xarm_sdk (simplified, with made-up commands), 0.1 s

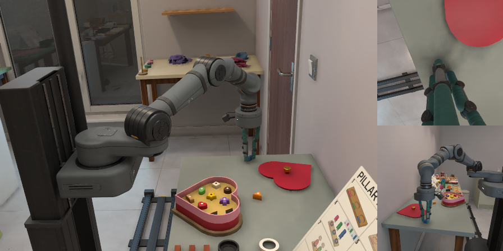R 534 350 22, 0 0 -100, 49 -87 0, 25. Base. Camera 404 -950 696, -7 92 -38, 100 5 -6
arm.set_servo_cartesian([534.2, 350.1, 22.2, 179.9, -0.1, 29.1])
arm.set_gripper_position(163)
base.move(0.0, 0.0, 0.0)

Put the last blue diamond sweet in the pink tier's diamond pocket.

arm.set_servo_cartesian([535.1, 349.4, 23.4, 180.0, 0.0, 29.6])
arm.set_gripper_position(136)
base.move(0.0, -0.2, 0.0)
